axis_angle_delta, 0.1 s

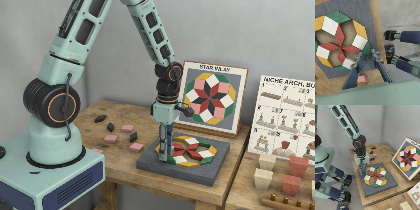R 380 -117 62, 0 1 -100, -98 -19 0, 28. Base. Camera -520 -667 652, 78 51 -37, 55 -83 2

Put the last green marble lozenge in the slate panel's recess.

position: 0.0 0.0 -0.5; rotation: -0.88 -0.33 0.34 0.1; gripper: 2.4
base: 0.0 0.0 0.0
